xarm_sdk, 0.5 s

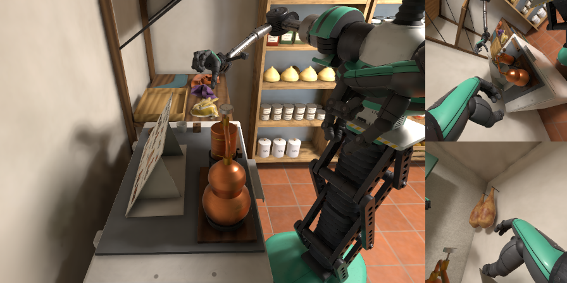R 460 -312 1267, 58 73 -36, 51 2 86, 78, tips 15 0 124, 24 93 125, 6 93 126, -10 40 66, -22 39 59. L 509 224 1338, 42 -10 -90, 22 98 -1, 22, tips 15 -28 124, 24 -65 125, 7 -65 125, -10 -40 66, -21 -39 60. Base. Camera 853 426 1564, -41 -73 -55, -87 49 0
right.set_servo_cartesian([460.1, -312.3, 1266.9, 112.6, -21.2, 133.0])
right.set_gripper_position(693)
right.move_thumb(15.3, -0.1, 124.1)
right.move_index(23.6, 93.1, 125.4)
right.move_middle(6.0, 93.3, 125.5)
right.move_ring(-9.6, 40.1, 65.7)
right.move_little(-21.6, 39.4, 59.2)
left.set_servo_cartesian([509.0, 223.9, 1338.0, -179.6, 25.4, 167.5])
left.set_gripper_position(191)
left.move_thumb(14.8, -28.4, 124.2)
left.move_index(23.7, -65.0, 125.4)
left.move_middle(6.7, -64.9, 125.4)
left.move_ring(-9.8, -40.2, 65.8)
left.move_little(-21.0, -39.0, 59.6)
base.move(0.0, 0.0, 0.0)

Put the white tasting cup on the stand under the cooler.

right.set_servo_cartesian([448.3, -391.6, 1217.7, 113.6, -37.4, 119.0])
right.set_gripper_position(695)
right.move_thumb(15.4, -0.2, 124.0)
right.move_index(23.6, 93.2, 125.3)
right.move_middle(6.0, 93.4, 125.6)
right.move_ring(-9.7, 40.5, 65.6)
right.move_little(-21.2, 39.5, 58.5)
left.set_servo_cartesian([508.9, 224.0, 1338.0, -179.6, 25.4, 167.5])
left.set_gripper_position(189)
left.move_thumb(14.7, -28.5, 124.2)
left.move_index(23.7, -64.8, 125.4)
left.move_ring(-9.8, -40.2, 65.4)
left.move_little(-21.1, -39.1, 59.1)
